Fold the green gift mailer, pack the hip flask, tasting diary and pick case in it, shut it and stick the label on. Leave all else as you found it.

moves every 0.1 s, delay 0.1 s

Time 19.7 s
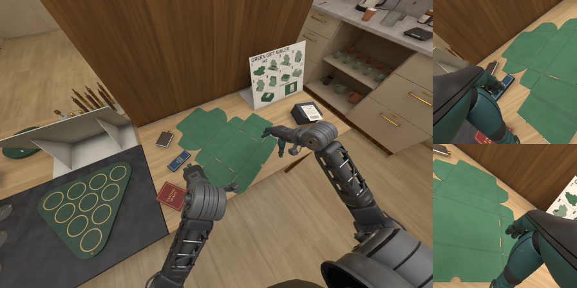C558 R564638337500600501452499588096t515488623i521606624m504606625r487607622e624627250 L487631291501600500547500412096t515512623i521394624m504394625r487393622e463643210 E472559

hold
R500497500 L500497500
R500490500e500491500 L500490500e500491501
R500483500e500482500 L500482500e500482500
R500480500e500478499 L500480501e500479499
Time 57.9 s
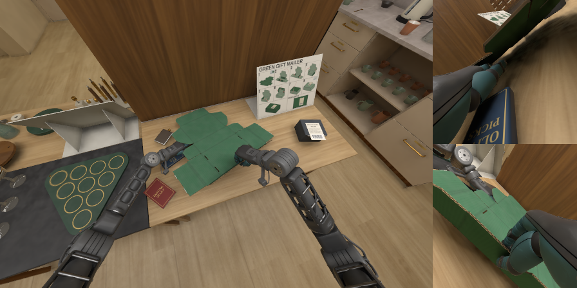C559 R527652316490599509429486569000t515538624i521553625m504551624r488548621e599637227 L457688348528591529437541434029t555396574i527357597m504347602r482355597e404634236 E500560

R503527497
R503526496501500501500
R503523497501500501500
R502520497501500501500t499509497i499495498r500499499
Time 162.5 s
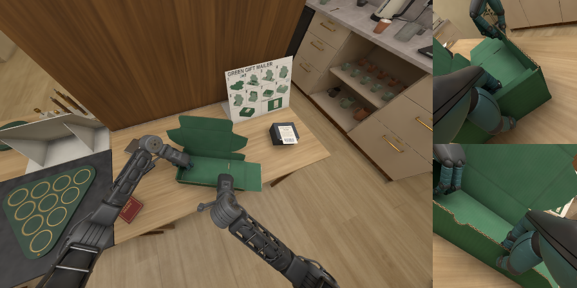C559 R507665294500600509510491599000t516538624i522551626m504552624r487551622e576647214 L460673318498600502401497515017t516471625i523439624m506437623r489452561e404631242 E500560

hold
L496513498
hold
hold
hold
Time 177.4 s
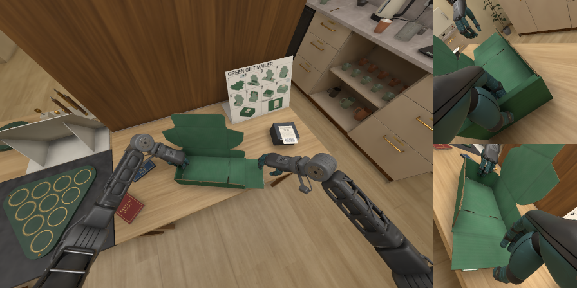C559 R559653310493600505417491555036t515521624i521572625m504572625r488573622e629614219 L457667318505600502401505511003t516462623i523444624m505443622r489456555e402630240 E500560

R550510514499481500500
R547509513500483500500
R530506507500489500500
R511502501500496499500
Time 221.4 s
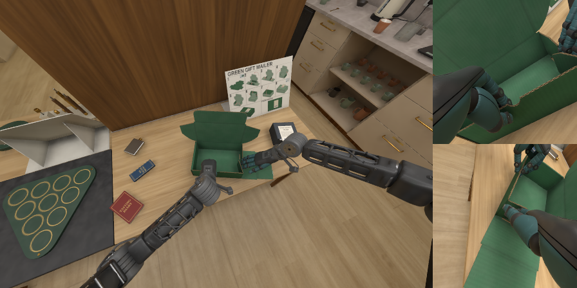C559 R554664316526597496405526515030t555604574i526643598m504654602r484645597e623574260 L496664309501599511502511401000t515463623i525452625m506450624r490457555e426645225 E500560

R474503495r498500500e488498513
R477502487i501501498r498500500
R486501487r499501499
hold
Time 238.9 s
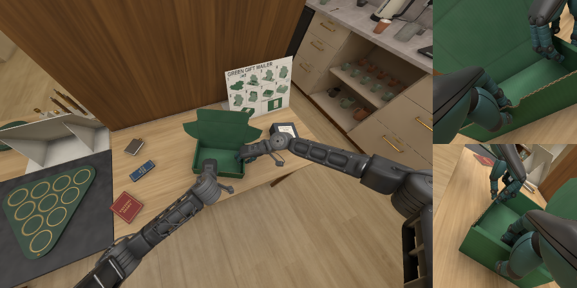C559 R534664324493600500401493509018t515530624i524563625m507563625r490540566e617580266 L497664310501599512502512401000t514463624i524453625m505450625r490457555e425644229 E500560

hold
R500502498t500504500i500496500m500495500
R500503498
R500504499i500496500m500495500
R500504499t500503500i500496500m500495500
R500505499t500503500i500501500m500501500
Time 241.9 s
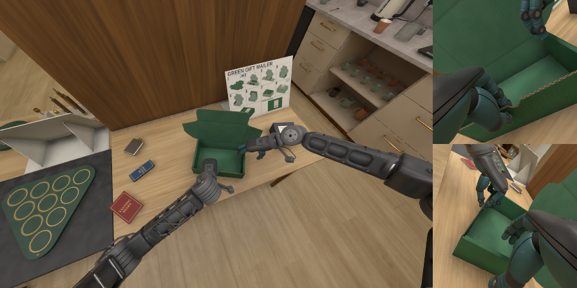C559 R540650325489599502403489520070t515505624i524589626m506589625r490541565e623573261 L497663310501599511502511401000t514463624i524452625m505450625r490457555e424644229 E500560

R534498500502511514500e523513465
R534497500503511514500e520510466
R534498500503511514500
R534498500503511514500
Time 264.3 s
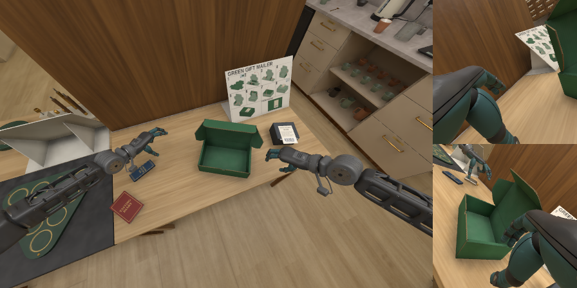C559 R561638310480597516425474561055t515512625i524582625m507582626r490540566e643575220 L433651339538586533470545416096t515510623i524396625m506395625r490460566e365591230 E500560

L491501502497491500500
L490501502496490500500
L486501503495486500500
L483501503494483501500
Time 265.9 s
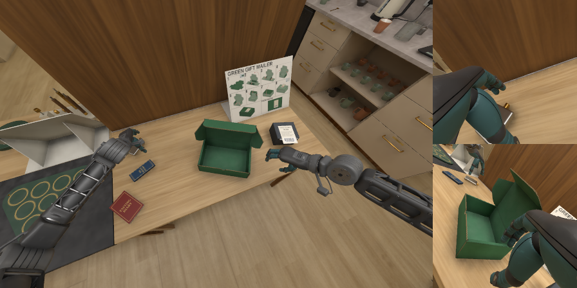C559 R561638310480597516425474561055t515512625i524582625m507582626r490540566e643575220 L405655345508597522556514418096t515510623i524396625m506395625r490460566e377614229 E500560

L483506504493482500500
L483505505493483500500
L483505505494483501500
L483505504494482501500
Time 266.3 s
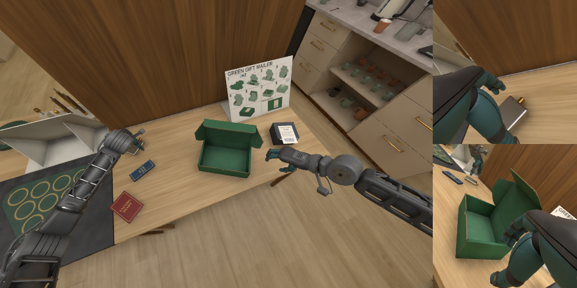C559 R561638310480597516425474561055t515512625i524582625m507582626r490540566e643575220 L397657347503599514576507435096t515510623i524396625m506395625r490460566e383618236 E500560

L483506504493482501500
L482506504493483501500
L483506504494483501500
L487504503495486501500
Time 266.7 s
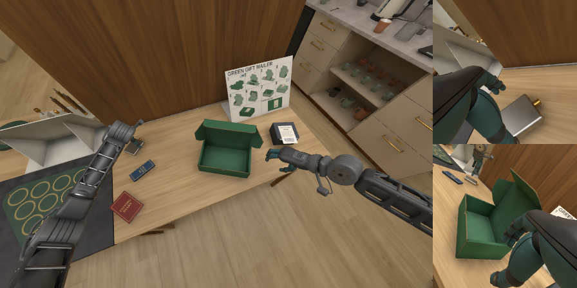C559 R561638310480597516425474561055t515512625i524582625m507582626r490540566e643575220 L389660348499600504590503457096t515510623i524396625m506395625r490460566e390618245 E500560

L494502501
hold
hold
hold
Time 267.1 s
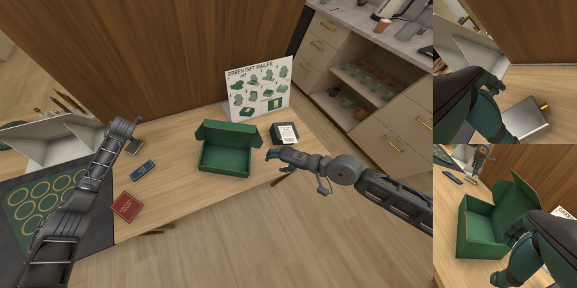C559 R561638310480597516425474561055t515512625i524582625m507582626r490540566e643575220 L386661348498600501594502465096t515510623i524396625m506395625r490460566e393618249 E500560

L499518501
L498535502
L499536500e506505500
L500526500
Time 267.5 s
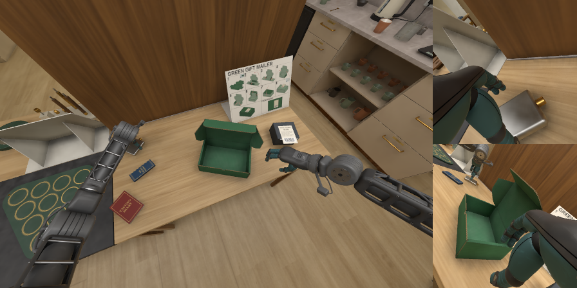C559 R561638310480597516425474561055t515512625i524582625m507582626r490540566e643575220 L386670349498600501594502465096t515510623i524396625m506395625r490460566e395619249 E500560

L499514500
hold
L500500500
hold
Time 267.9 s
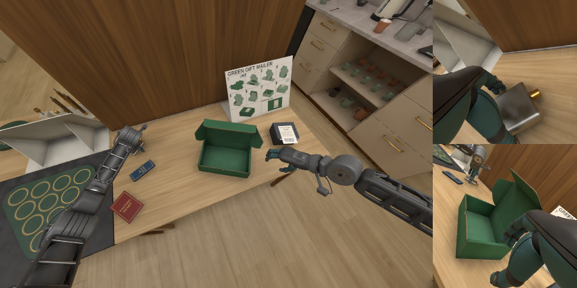C559 R561638310480597516425474561055t515512625i524582625m507582626r490540566e643575220 L386676349498600501594502465096t515510623i524396625m506395625r490460566e396621249 E500560

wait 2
L500500500t500484501i500513500m500512500
L500501500
L500502500t500486500i500511500m500512500
Lt500495500i500499500m500510500
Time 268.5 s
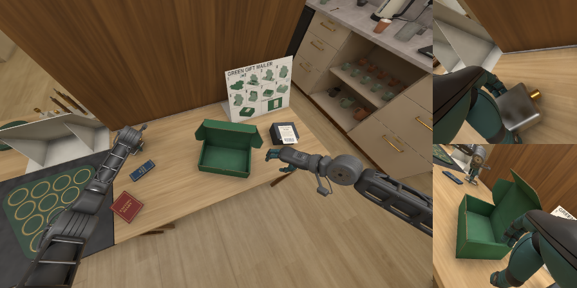C559 R561638310480597516425474561055t515512625i524582625m507582626r490540566e643575220 L386676349498600501594502465073t515496624i524408625m506407625r490460566e396621249 E500560

L500502500t500499500i500499500m501505500
Lt500492500i500505500m500501500
L501502500t501482500i500509501m500504500r500499498
Lt502474498i499512500m500508499r500500497
Lm500510499
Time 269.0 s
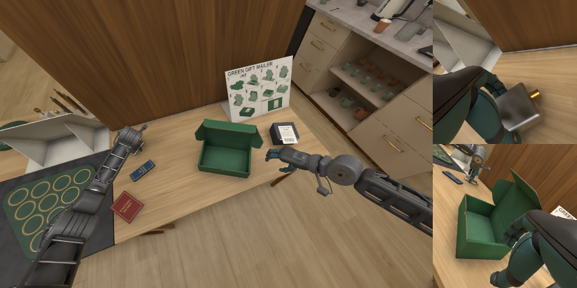C559 R561638310480597516425474561055t515512625i524582625m507582626r490540566e643575220 L386676349498600501594502465071t514495624i524409625m506409625r490459565e396621249 E500560

Lr500500497
L500500500r500500497
L500497500
L500491500r500499497
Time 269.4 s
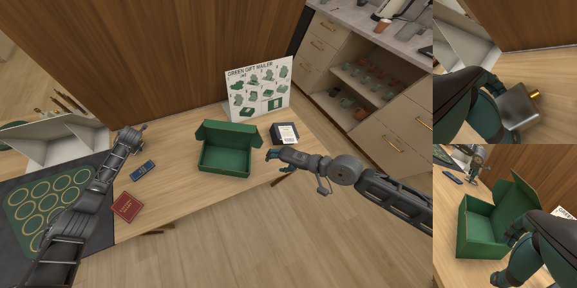C559 R561638310480597516425474561055t515512625i524582625m507582626r490540566e643575220 L386676349499600501594502465070t514494624i524409625m506409625r490460561e396621249 E500560

L499482500
L499472501
L503466499500501500500i499512500r500499498
L521472494500507500500
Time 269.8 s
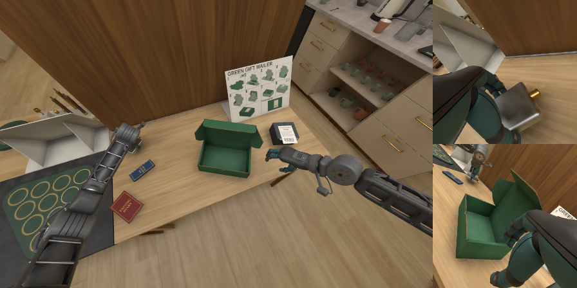C559 R561638310480597516425474561055t515512625i524582625m507582626r490540566e643575220 L386669349498600501594502465070t515493624i524409625m506409625r490459558e394619249 E500560

L540484487500513500500e492503488
L550491483499516500500r500499499e493505487
L551490483499517500500e497505490
L550489485500517500500e499505492
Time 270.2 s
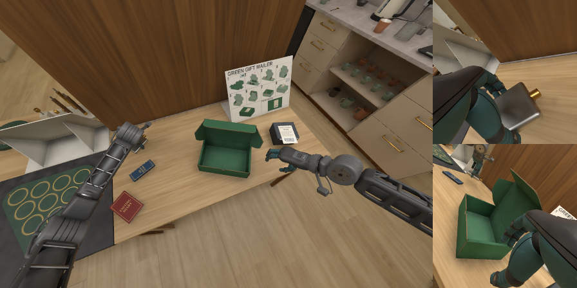C559 R561638310480597516425474561055t515512625i524582625m507582626r490540566e643575220 L400660344498600501587502450070t515493624i523409625m506409625r490458557e391620245 E500560

R500500501 L550490485500516499500e501504495
L550490484500516499500e502504497
L550490484500517500500
L550490484499517500500
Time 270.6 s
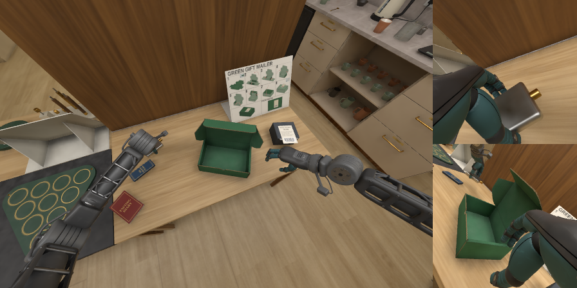C559 R562638310480597516425474561055t515512625i524582625m507582626r490540566e643575220 L422656337499600502572502430070t515493624i523409625m506409625r490457556e391622242 E500560

L550490484499516500500
L550489485500516499500
L550490485500516499500e510503507
L550492483500517500500e511503508
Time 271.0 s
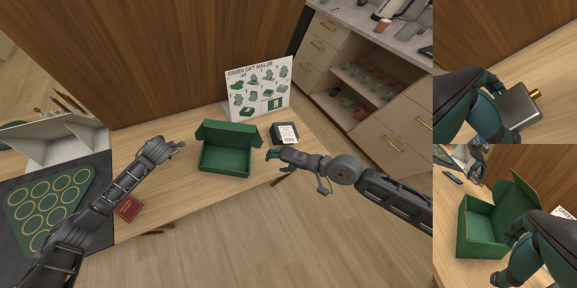C559 R562638311480597516425474561055t515512625i524582625m507582626r490540566e643575220 L444651330499600502552502415070t515493624i523409625m506409625r490457556e395624243 E500560

L549493481500517500500e513504507
L549495480499517500500e515505506
L549496481499516499500e517505507
L550497487500516499500e520505510
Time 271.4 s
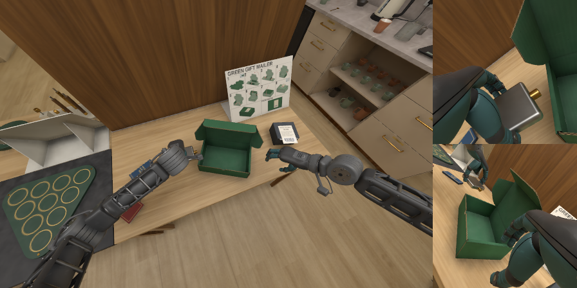C559 R562638310480597516425474561055t515512625i524582625m507582626r490540566e643575220 L466649322499600502529502404070t515493624i523409625m506409625r490457556e401626246 E500560

L550499494500516500500e524503514
L551500504500516500500e528501518
L552501512500516499500e530499520
L551502515500516499500e532496520
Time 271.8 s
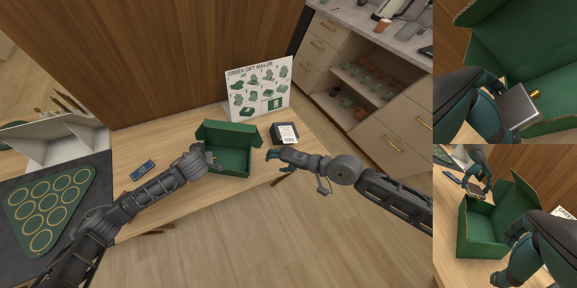C559 R562638310480597516425474561055t515512625i524582625m507582626r490540566e643575220 L488648319500600502505502400070t515493624i523409625m506409625r490457556e411627253 E500560

L547502514500514500500e530495517
L529501508500509500500
L510500503
Lt500477498i500512501
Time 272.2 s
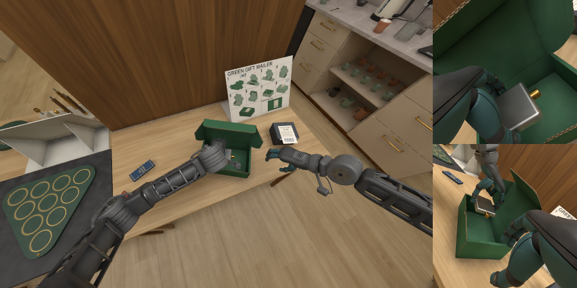C559 R562638311480597516425474561055t515512625i524582625m507582626r490540566e643575220 L506649324500600502485502401070t515493624i523409625m506409625r490457556e423626260 E500560

hold
L501501502
L511509508
L519519514
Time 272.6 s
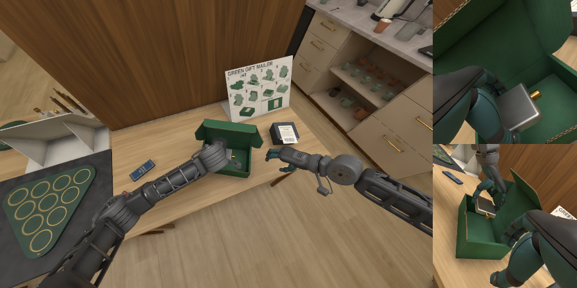C559 R561638310480597516425474561055t515512625i524582625m507582626r490540566e643575220 L507649324500600502485502401070t514493624i524409626m506409625r490457556e423626260 E500560

L517528512
L508534507
L501539502
L500538501
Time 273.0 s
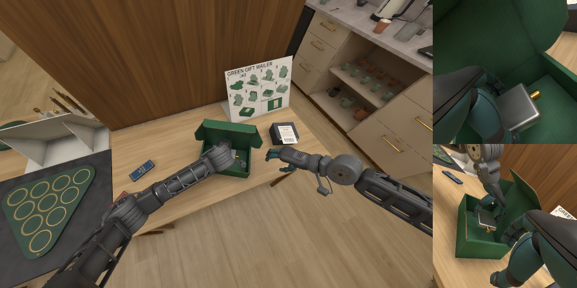C559 R562638311480597516425474561055t515512625i524582625m507582626r490540566e643575220 L513663329500600501485501401070t514493624i524409626m506409625r490457556e430628258 E500560

L501530500e500505494
L501520500t502477498i499512500e499502497
L499509501
L499503500
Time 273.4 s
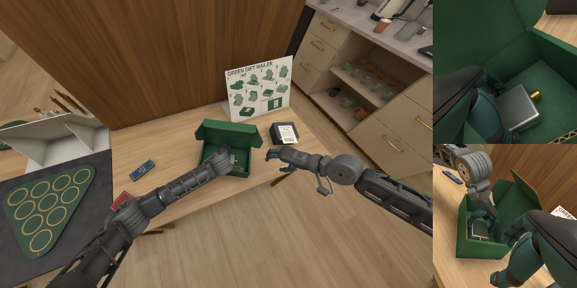C559 R562638310480597516425474561055t515512625i524582625m507582626r490540566e643575220 L513674329500600502485502401070t514493624i524409626m506409625r490457556e430630257 E500560

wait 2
Lt501488500i500506500m500505500
L499500500t500501500i500501500m500501500
L500499500t500502500i500498500m500498500
L500498500t500504500i500496500m500496500
L500498500t500512500i500490500m500489500r500501502
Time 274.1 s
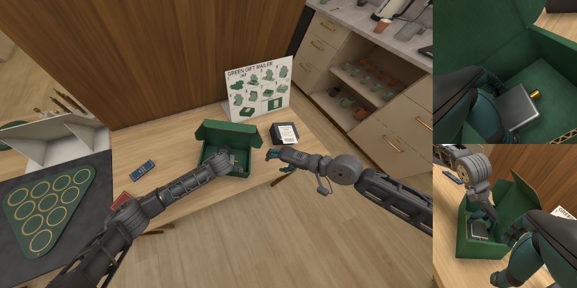C559 R562638311480597516425474561055t515512625i524582625m507582626r490540566e643575220 L513675329500600502485502401074t514496624i524407625m506407625r490457556e430630257 E500560

L500495500t501517498i500487499m500486500r500501505
L500486500t501513498m500490500r500501505
L500476500t500506499m500496500r500501506
L500470500t500501500i499500500r500501505
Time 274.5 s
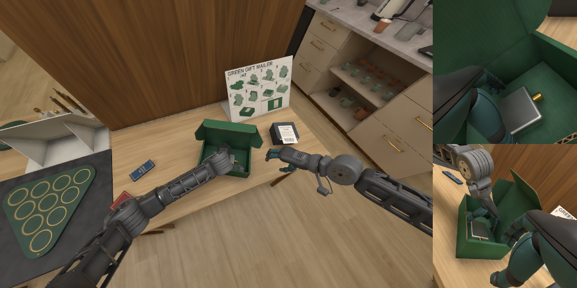C559 R561638310480597516425474561055t515512625i524582625m507582626r490540566e643575220 L513669329500600502485502401096t515513623i524394624m506393625r490458562e430629258 E500560

L500470501r500501504
L501470500
L499470498
L485473489e484496502
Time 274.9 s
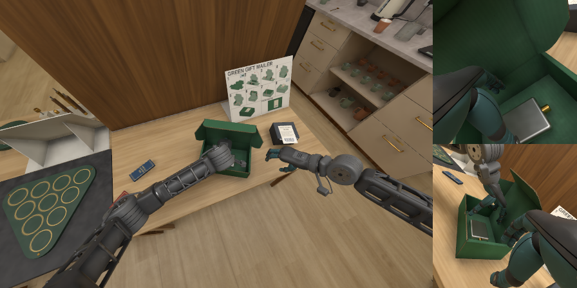C559 R562638311480597516425474561055t515512625i524582625m507582626r490540566e643575220 L513657329500600502485502401096t515512623i523394624m506393625r490459566e430627260 E500560

L470477480500500500500e469499494
L458485479500501500500e460500487
L454493484500503500500e455498483
L452497487499504500500
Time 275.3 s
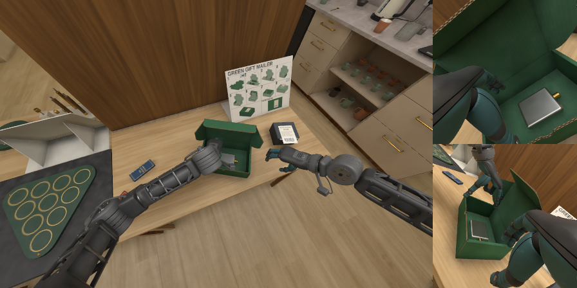C559 R561638310480597516425474561055t515512625i524582625m507582626r490540566e643575220 L499649322501600503484503401096t515512623i523394624m506393625r490459566e418626258 E500560

L451498487499504500500
L451500485500504500500
L453502483500505500500
L455504480499505500500
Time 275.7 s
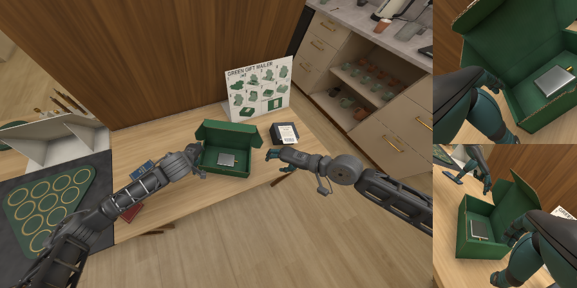C559 R561638310480597516425474561055t515512625i524582625m507582626r490540566e643575220 L476648315501600502476503403096t515512623i523394624m506393625r490459566e393622244 E500560

L456506478499504500500
L456507476500504501500e455471465
L456507476500504501500e456463464
L456507477500504500500e460456463
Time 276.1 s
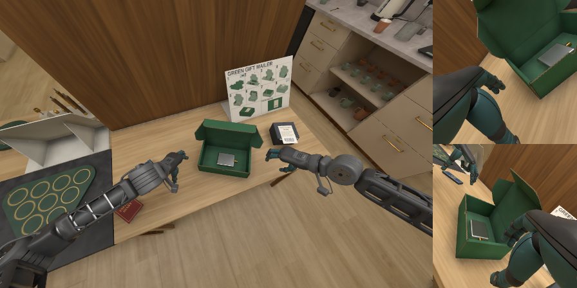C559 R562638310480597516425474561055t515512625i524582625m507582626r490540566e643575220 L457651304501600502470502405096t515512623i523394624m506393625r490459566e373610228 E500560

L456507476500504500500
L456507476500505500500
L456507476500505500500
L456507477500504500500
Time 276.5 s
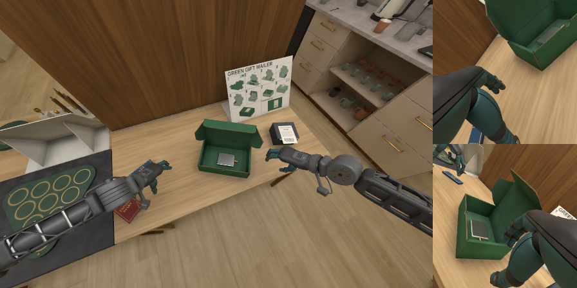C559 R561638310480597516425474561055t515512625i524582625m507582626r490540566e643575220 L438654294501600502464503407096t515512623i523394624m506393625r490459566e360584214 E500560

L457507477499504500500
L457506476499505500500
L456507476500505500500
L455507475500504500500
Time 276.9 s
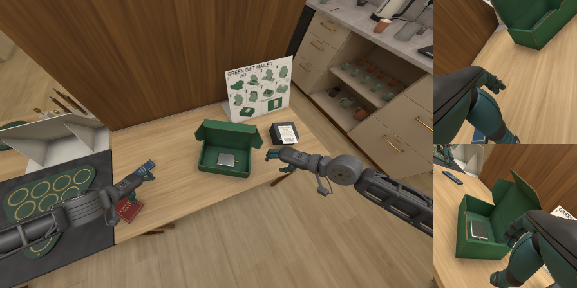C559 R561638311480597516425474561055t515512625i524582625m507582626r490540566e643575220 L419658283501600502458502409096t515512623i523394624m506393625r490459566e359553209 E500560

L456507475499504500500
L456507475499504500500
L460507477500504500500
L475504486
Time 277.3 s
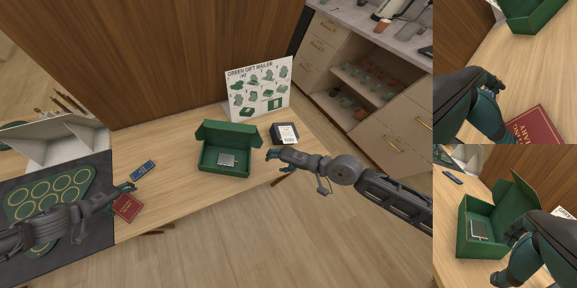C559 R561638311480597516425474561055t515512625i524582625m507582626r490540566e643575220 L400660273501600502453502412096t515512623i523394624m506393625r490459566e361543201 E500560

L491502495
hold
hold
L502518500
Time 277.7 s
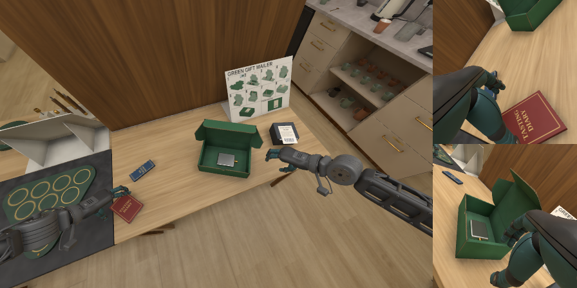C559 R562638311480597516425474561055t515512625i524582625m507582626r490540566e643575220 L398661271501600502452502412096t515512623i523394624m506393625r490459566e361543199 E500560

L503536501500499500500
L504537501
L502527501
L500514500
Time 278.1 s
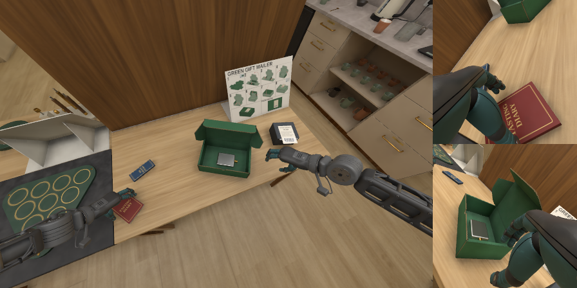C559 R562638311480597516425474561055t515512625i524582625m507582626r490540566e643575220 L399675272502600502453502412096t515512623i523394624m506393625r490459566e358557200 E500560

hold
hold
L500500500
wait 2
Lt500495501i500508501m500506500
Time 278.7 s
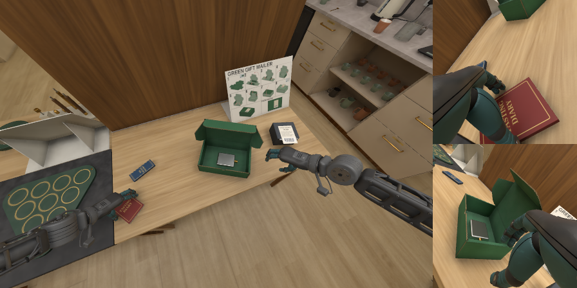C559 R562638311480597516425474561055t515512625i524582625m507582626r490540566e643575220 L399676272501600502453502412096t515512623i523394624m506393625r490459566e358559200 E500560

Lt500488501i500513501m500512500
Lt500492501i500507500m500512500
Lt500494500i500499500m500505500
Lt500495501i500503501m500501500
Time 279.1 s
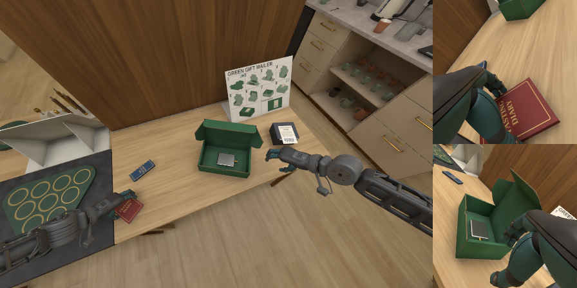C559 R562638311480597516425474561055t515512625i524582625m507582626r490540566e643575220 L399676272501600502453502412087t515505624i523403625m506403625r490459566e358559200 E500560

Lt500486502i500507501m500505500r500500498
Lt500479502i500512501m500510500r500500497
Lt500476502i499512501m500512500
Lt501477501r500500497
Lr500500497
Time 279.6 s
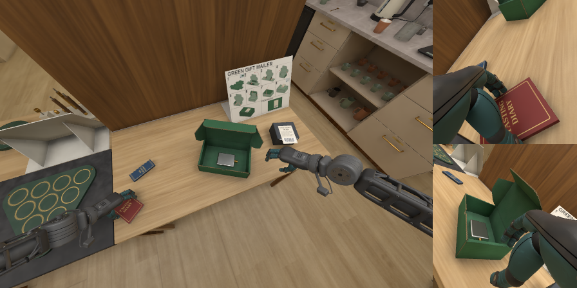C559 R562638311480597516425474561055t515512625i524582625m507582626r490540566e643575220 L399676272501600502453502412084t515503625i524404625m507403625r490459563e358559200 E500560

L500501500
L500502500r500499497
L500502500
L500503500
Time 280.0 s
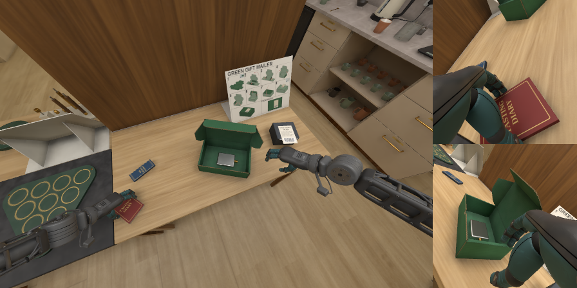C559 R561638311480597516425474561055t515512625i524582625m507582626r490540566e643575220 L399676272502600502453503412085t515503624i523404625m507403625r490459559e358559200 E500560

Lr500499497
hold
L500501499
L500500499
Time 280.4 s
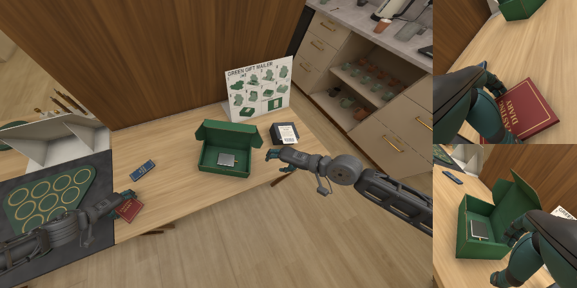C559 R561638311480597516425474561055t515512625i524582625m507582626r490540566e643575220 L399676272501600502453503412084t515503624i523404625m507403625r490458556e358559200 E500560

L500498500
L500492500
L500485500
L500476500t500480500i500509500m500510499r500499500
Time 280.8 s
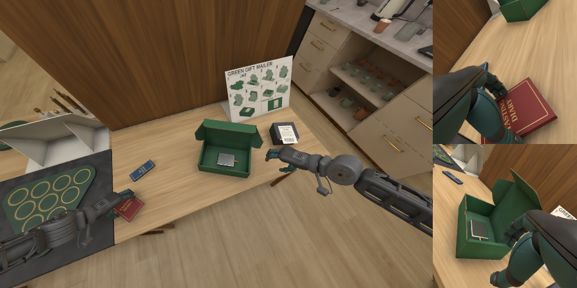C559 R561638310480597516425474561055t515512625i524582625m507582626r490540566e643575220 L399672272501600502453502412077t515499625i523408626m507405626r490458556e359555200 E500560

L503469502
L517474509500498500500
L533484518500497500500
L542489523500496500500
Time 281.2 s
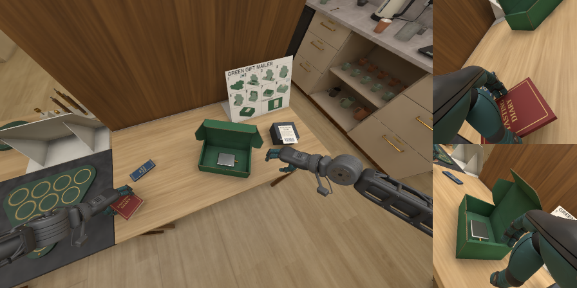C559 R561638310480597516425474561055t515512625i524582625m507582626r490540566e643575220 L406662276501600502455502411077t515499625i523408626m507405625r490457556e360548203 E500560

L544491525500496500500t502482500
L544491525500496500500
L544491525500495499500
L544491525500495499500t501483501i500508501m499509500
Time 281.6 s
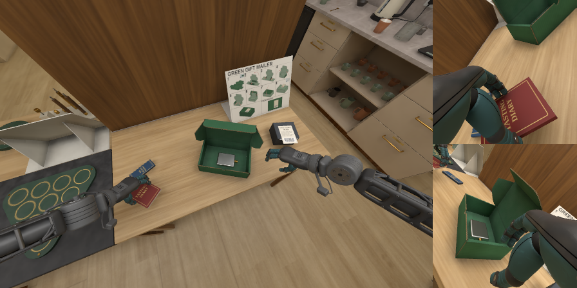C559 R561638311480597516425474561055t515512625i524582625m507582626r490540566e643575220 L422659285501600501460502408077t515499625i523408626m507405625r490457556e358558208 E500560

L544491525500496500500
L544491524500496500500t501484501
L544492524501496500500t501482500i500509500m499510499
L544492525501496500500t501481500i500510500m499511499
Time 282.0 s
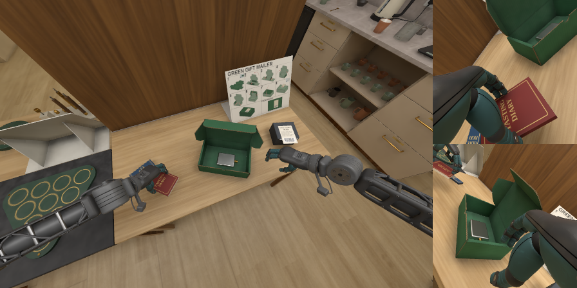C559 R562638311480597516425474561055t515512625i524582625m507582626r490540566e643575220 L442655296501600501466501406078t516499625i523408626m507405626r490457556e361586215 E500560

L544492525500495500500e533553536
L544491524500495500500t501480500
L544491524500496500500
L544492524500496500500
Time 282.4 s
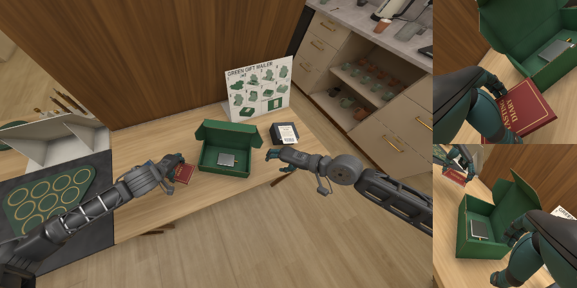C559 R561638311480597516425474561055t515512625i524582625m507582626r490540566e643575220 L463651308501600501473501404078t515499625i523408626m507405625r490457556e379614234 E500560

L544492524501496500500
L545494522501496500500
L546497519500496500500t501481500i500509501
L548500516500496500500
